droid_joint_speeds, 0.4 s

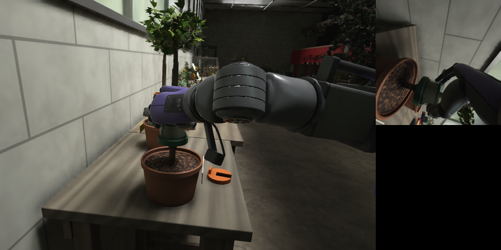R joints -32 99 85 -66 -73 7, 676 153 1037, 20 -84 -49, 98 18 9, 56, tips 14 10 123, 23 79 123, 6 83 123, -8 29 64, -17 31 57. Torso joints 553. Base. Camera 507 595 1180, 27 -92 -29, -95 -30 5

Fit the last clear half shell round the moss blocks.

[0.00, 0.00, -0.001, 0.00, 0.00, 0.00, 0.39, -0.001, -0.035, 0.005, 0.001, 0.024, 0.002, 0.001, 0.023, 0.003, -0.001, -0.001, 0.004, -0.005, 0.000, -0.002, 0.000, 0.000, 0.000, 0.000]
